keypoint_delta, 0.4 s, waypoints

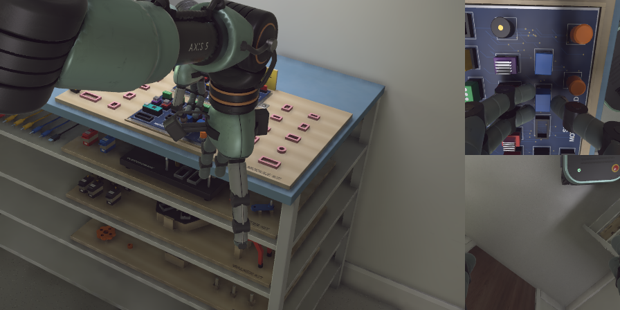R 24 516 668, 0 100 0, -27 0 96, 126, tips 0 -75 146, 12 74 147, -12 74 147. L -57 751 1295, 0 100 0, -52 0 -85, 14, tips 0 16 145, 12 -15 146, -12 -14 146. Base. Camera 1584, 4 55 83, 100 -6 0

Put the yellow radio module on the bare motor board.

R500500500 L487479507492501501506501502t500501500i500498500m500497500 B500500500
